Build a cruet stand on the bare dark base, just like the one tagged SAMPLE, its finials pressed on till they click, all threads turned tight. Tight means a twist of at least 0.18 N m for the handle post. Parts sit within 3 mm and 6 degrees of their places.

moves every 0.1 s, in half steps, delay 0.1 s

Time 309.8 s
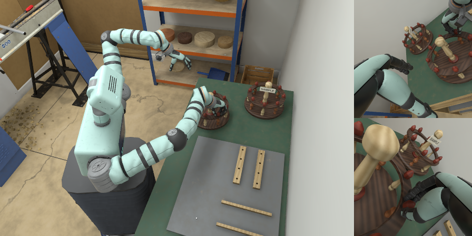C549 R533759477501600500595499530013t513525605i520549606m505551606e481710401 L486719523500600500400500497081t513510603i518411604m503410605e395686551

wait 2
Rt500501500
R498496498t500499500i500499500m500499500
R498494498i500501500m500501500
R496490498t500498500i500502500m500502500
R496482498t500498500i500503500m500503500
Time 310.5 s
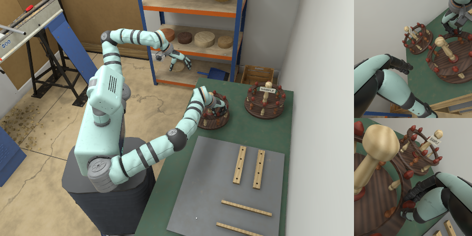C549 R533759477501600500595499530014t513524605i520549606m505552606e481710401 L486719523500600500400500497081t513510603i518411604m503410605e395686551

R496476496t500497500i500504500m500504500
R491476489t500494500i500510500m500507500
R483480483t500496500
R481482481t500498500i500506500
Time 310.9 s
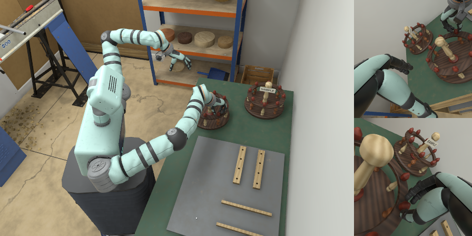C549 R532755476501600500595499530025t513520605i520556606m505557606e481707398 L486719523500600500400500497081t513510603i518411604m503410605e395686551

R481484483
R487494487
R494508494
R498514498
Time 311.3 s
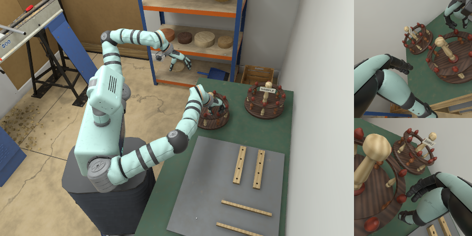C549 R529754473501600501595499530029t513519605i520560606m505560606e482706394 L486719523500600500400500497081t513510603i518411604m503410605e395685551

R498520498
R498524498
R498526498
R498524498
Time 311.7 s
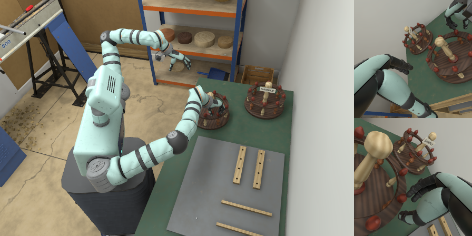C549 R529754473502600501595497530028t513519605i520559605m505560606e483706394 L486719523500600500400500497081t513510603i518411604m503410605e395686551

R498518498
R498498500i500502501
R498480500
R498478498
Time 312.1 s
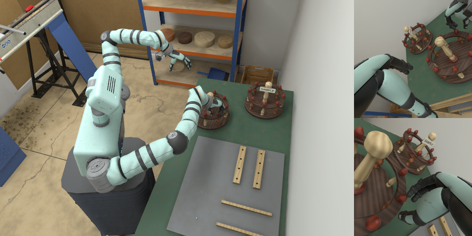C549 R529754474501600501595498530029t513519605i520560605m505560606e482706395 L487719523500600500400500497081t513510603i518411604m503410605e395686551

Ri499500500
Ri500499500
hold
hold
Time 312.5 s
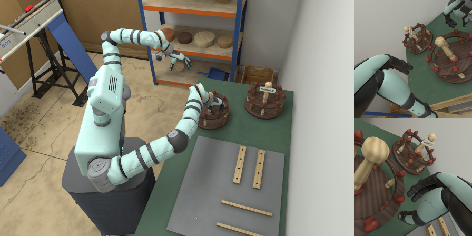C549 R529751473501600500595499530029t513519605i520560606m505560606e482705394 L486719523500600500400500497081t513510603i518411604m503410605e395686551

Re504518506
Re508542503
R498498498500500500500e508556505
Re504556506
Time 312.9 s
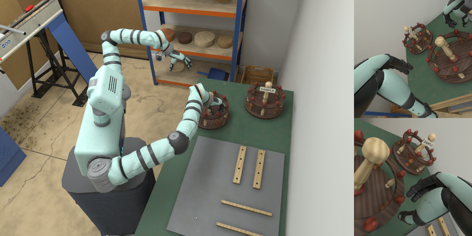C549 R529752474500600500595500530028t513519605i520559606m505560606e483712395 L486719523500600500400500497081t513510603i518411604m503410605e395686551

R496492496t500497500i500504500m500503500e501544510
R492474497500504500500t500491500i500509500m500509500e497512510
R482458501500508500500t500486500i500514500m500514500
R462444503500514500500t500487500i500512500m500513500
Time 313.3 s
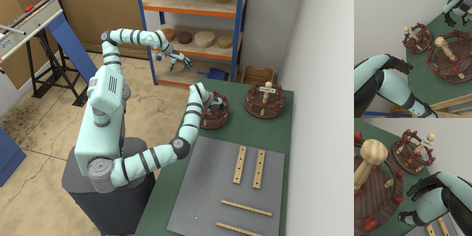C549 R528748474500600500596500528039t512514605i520565606m505565606e483715396 L486719523500600500400500497081t513510603i518411604m503410605e395686551

R439438506500518500500
R423440509500520500500
R415448512500522500500
R411454514498522502500i500501500
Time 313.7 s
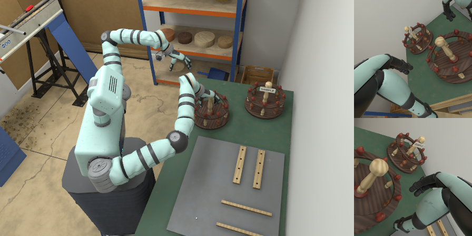C549 R515736476500600500599500514059t512503605i520575606m505576606e481705399 L486719523500600500400500497081t513510603i518411604m503410605e395686551

R409458514498522502500
R409466512500520502500
R417482508500516502500
R439506506e485488521
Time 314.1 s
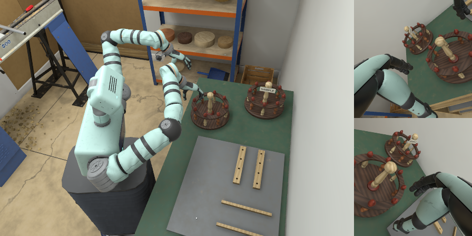C549 R496729479500600500600500499060t512503605i520576606m505576606e474693404 L486719523500600500400500497081t513510603i518411604m503410605e395686551

R464518504e497512514
R484512499
hold
hold
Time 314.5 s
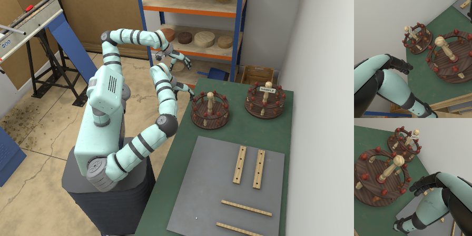C549 R490732480499600500600501497060t512503605i520576606m505576606e474694406 L486719523500600500400500497081t513510603i518411604m503410605e395686551

hold
hold
hold
hold
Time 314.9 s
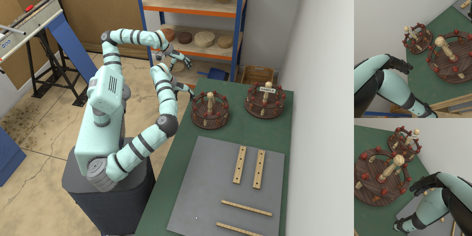C549 R489731480499600500600501497060t512503605i520576606m505576606e474694406 L486719523500600500400500497081t513510603i518411604m503410605e395686551

hold
hold
hold
hold
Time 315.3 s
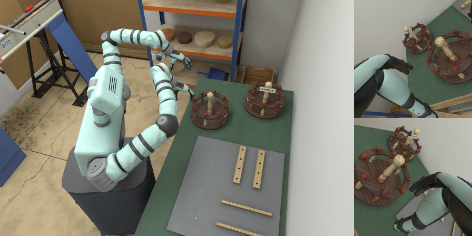C549 R490732480499600500600501497060t512503605i520576606m505576606e474694406 L486719523500600500400500497081t513510603i518411604m503410605e395686551

hold
hold
hold
hold
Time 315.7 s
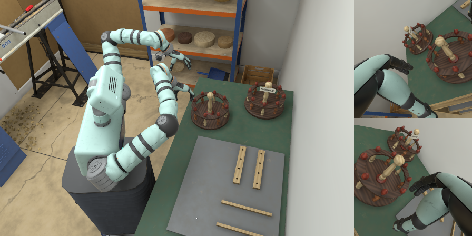C549 R489731480499600500600501497060t512503605i520576606m505576606e474694406 L486719523500600500400500497081t513510603i518411604m503410605e395686551

done
